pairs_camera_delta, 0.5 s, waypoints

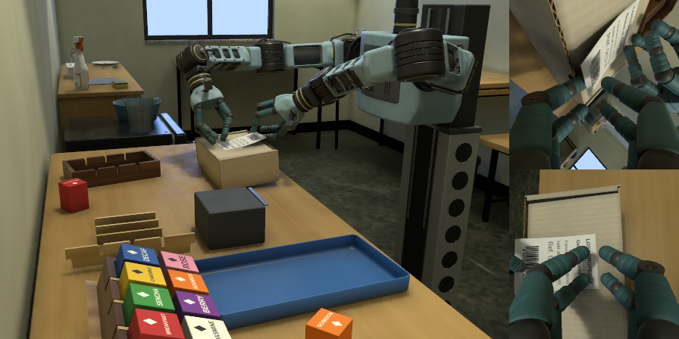R -92 -88 1357, 33 93 -17, -93 28 -25, 9, tips 19 -13 131, 19 13 131, -19 16 132, -19 -12 131. L 13 -109 1396, -74 44 51, -66 -61 -44, 14, tips 19 15 131, 19 -15 131, -19 -15 131, -19 15 131. Base. Camera 1234, 1 -95 -30

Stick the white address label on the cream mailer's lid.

R: position x=-2 y=+7 z=+1 rotation rx=-0.1 ry=+0.0 rz=-0.3 grip=+1 thumb thumb_x=+0 thumb_y=+0 thumb_z=+0 index index_x=+0 index_y=+0 index_z=+1 middle middle_x=+0 middle_y=+24 middle_z=+4 ring ring_x=+0 ring_y=-1 ring_z=+1 | L: position x=-2 y=+2 z=-1 rotation rx=+0.1 ry=+0.0 rz=-0.1 grip=+1 thumb thumb_x=+0 thumb_y=-1 thumb_z=+0 index index_x=+0 index_y=-1 index_z=+0 middle middle_x=+0 middle_y=+0 middle_z=+0 ring ring_x=+0 ring_y=-1 ring_z=+0 | base forward=+0 left=+0 turn_left=+0.0
